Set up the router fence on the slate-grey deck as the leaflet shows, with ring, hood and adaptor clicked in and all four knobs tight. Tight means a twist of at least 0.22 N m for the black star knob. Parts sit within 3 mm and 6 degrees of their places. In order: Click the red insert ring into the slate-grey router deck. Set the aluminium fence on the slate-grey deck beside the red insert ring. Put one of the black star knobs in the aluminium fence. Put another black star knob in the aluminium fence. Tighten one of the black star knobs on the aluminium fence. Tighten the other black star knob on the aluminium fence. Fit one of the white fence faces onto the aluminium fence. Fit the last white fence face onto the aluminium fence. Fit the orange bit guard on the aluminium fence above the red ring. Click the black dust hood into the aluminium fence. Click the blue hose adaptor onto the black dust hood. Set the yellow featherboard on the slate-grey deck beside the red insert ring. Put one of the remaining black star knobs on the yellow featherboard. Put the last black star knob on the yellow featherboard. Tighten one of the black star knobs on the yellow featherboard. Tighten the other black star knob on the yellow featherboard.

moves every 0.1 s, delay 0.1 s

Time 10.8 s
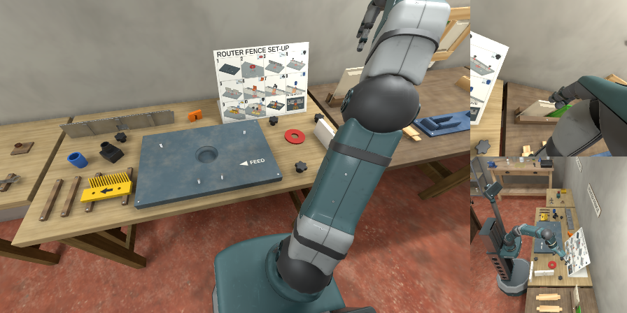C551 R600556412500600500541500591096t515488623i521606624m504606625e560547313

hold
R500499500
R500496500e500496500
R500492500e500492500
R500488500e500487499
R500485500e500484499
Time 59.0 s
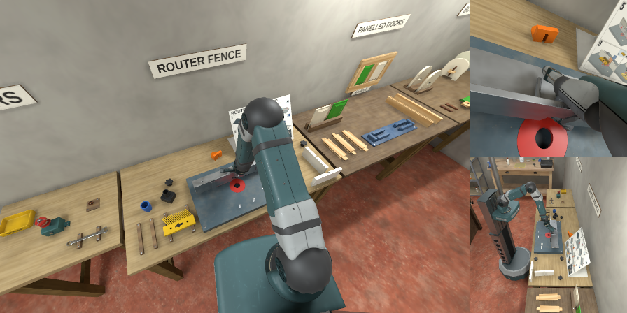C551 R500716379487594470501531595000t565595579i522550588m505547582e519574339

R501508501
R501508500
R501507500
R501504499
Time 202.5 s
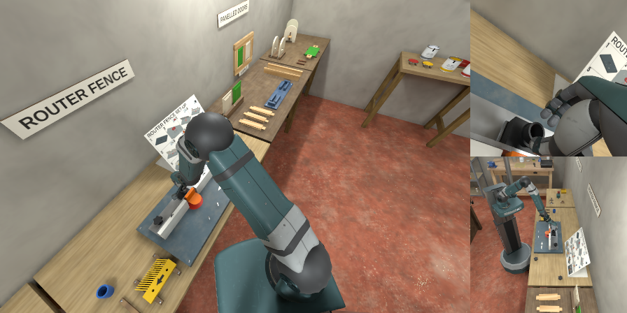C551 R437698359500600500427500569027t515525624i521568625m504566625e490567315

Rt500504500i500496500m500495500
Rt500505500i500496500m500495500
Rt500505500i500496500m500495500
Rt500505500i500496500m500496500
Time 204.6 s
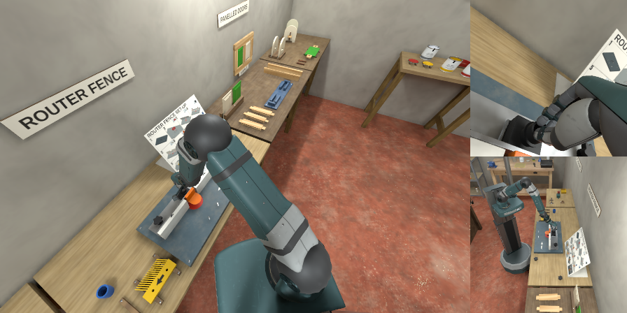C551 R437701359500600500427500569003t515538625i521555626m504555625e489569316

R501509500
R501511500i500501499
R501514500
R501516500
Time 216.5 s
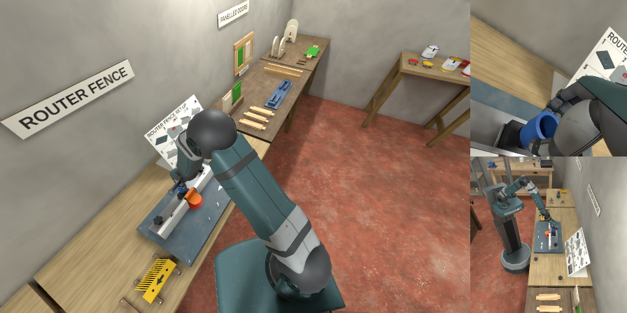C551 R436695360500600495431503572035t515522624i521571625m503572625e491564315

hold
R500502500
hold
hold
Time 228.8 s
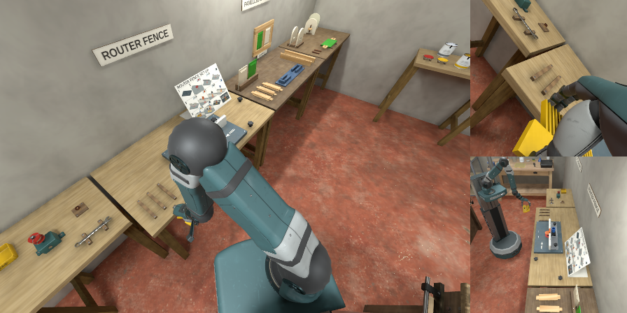C551 R450699322504600506410500545082t515499624i521596625m504596625e487559302

B514500493
B525500487
B535499481
B544499476
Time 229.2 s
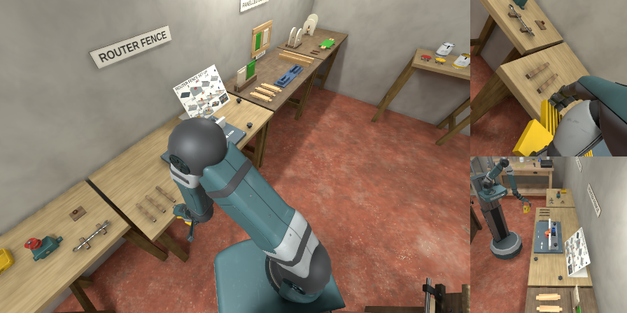C551 R450699322504600507410500545082t514499624i521596625m504596625e487559303

R501500502 B552499473
B558498470
Rt502536498 B564498467
B568498466
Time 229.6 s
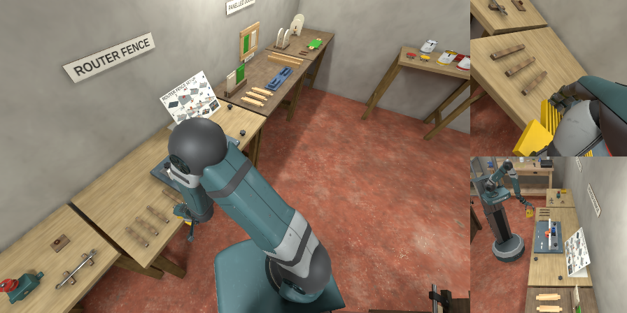C551 R450699322504600507410500545082t514499624i521596625m504596625e487559302

B571498466
B572497463
B571497464
B569498466
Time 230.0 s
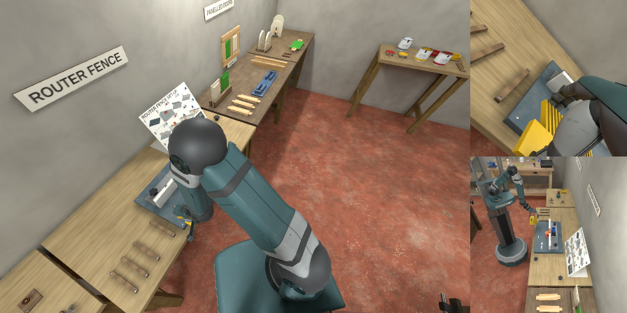C551 R450699322504600507411501545082t514499624i521596625m504596625e487559302

R501499500501500500500 B565498469
B560498470
B553498473
B545499479
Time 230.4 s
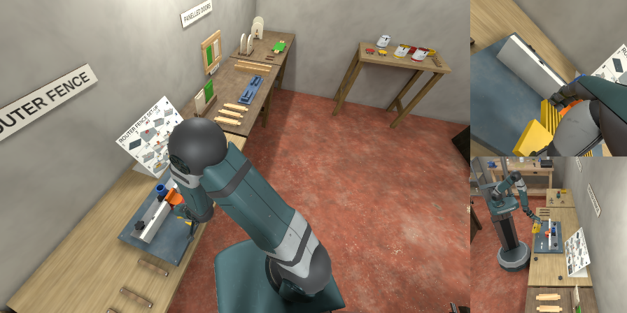C551 R450699322504600507410500544082t514499624i521596625m504596625e487559302

B536499483
B527499487
B516499492
Rt503536498m500488500
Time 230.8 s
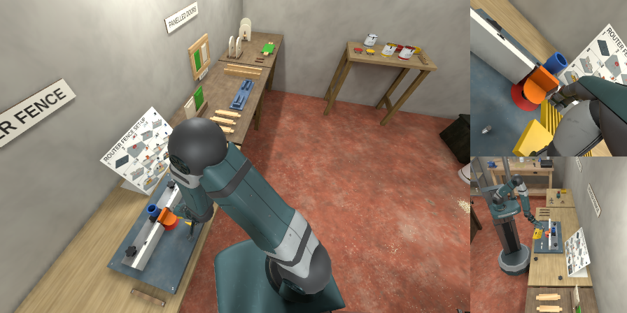C551 R450699321504600507410500544082t514499624i521596625m504596625e487559301

hold
hold
hold
hold
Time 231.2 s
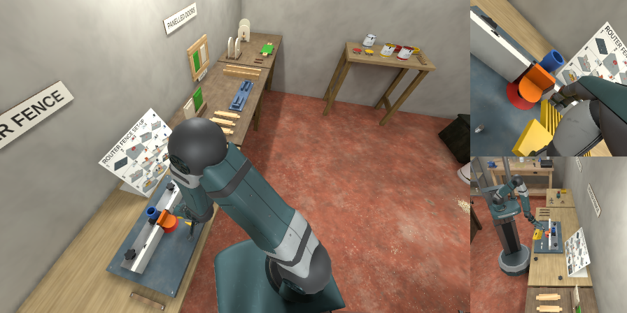C551 R450699322504600507410500544082t515499624i521596625m504596626e487559303

hold
hold
R498502491500498500500 B500500500
R495505482500495500500
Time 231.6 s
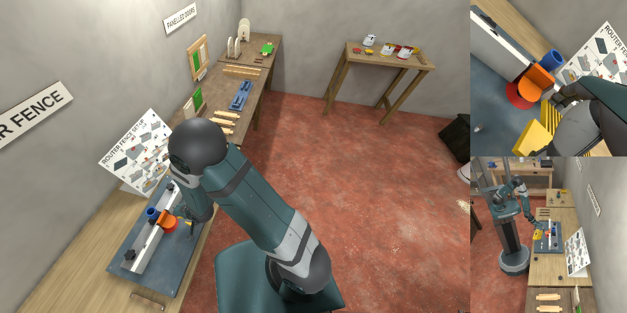C551 R450699322504600507410500544082t516499624i521596625m504596626e487559302

R492508471500493500500
R489511465500491501500
R488515465500491501500
R487519470500492500500
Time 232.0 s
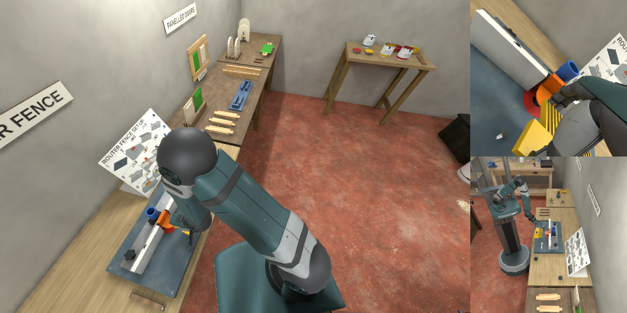C551 R447702311502600507407500536082t516499624i521596625m504596626e481562297

R489519482500495500500
R492517493500498500500
R496510499
hold
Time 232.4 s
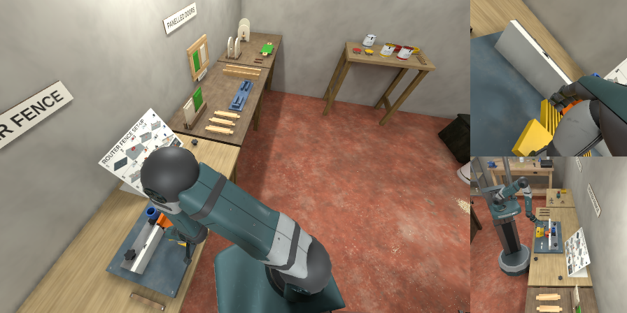C551 R443710303502600507404500528082t516499624i521596625m504596626e474569294

hold
R500499500
R500500501
R500501502
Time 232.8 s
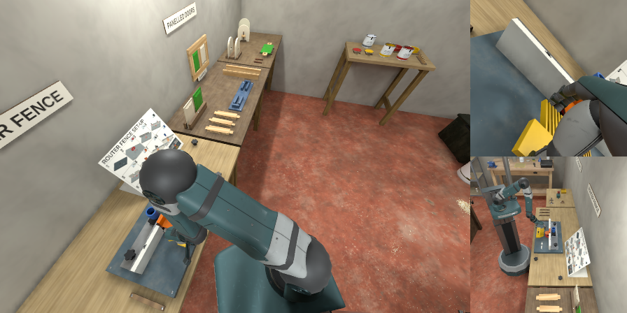C551 R442711303501600506404500528082t516499624i521596625m504596626e473570294

R501502503
R501505502
R501507501
R501508501
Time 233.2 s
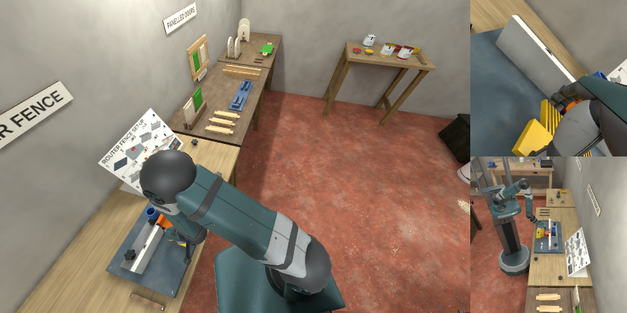C551 R442713304501600507404500528082t516499624i521596625m504596626e473572295

R501508501
hold
hold
hold
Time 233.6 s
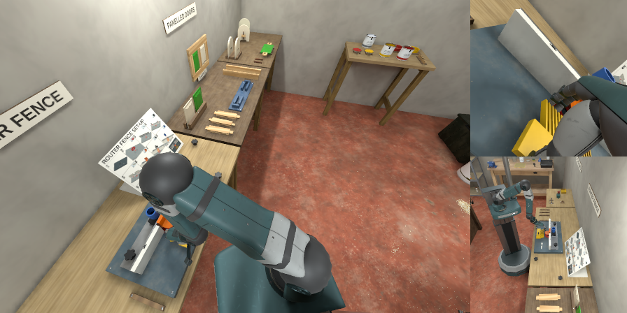C551 R443716304502600507404500528082t516499624i521596625m504596626e471575295

hold
R500500501
R500502501
R501506500
R501509500
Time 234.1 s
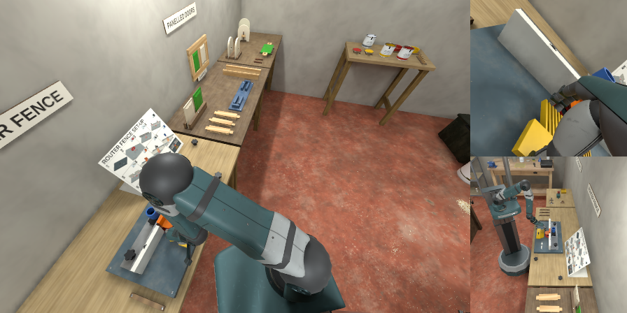C551 R442716304502600507404500528082t516499624i521596625m504596626e471575296

R500510501
R500507501
hold
Rt501536497m501488499
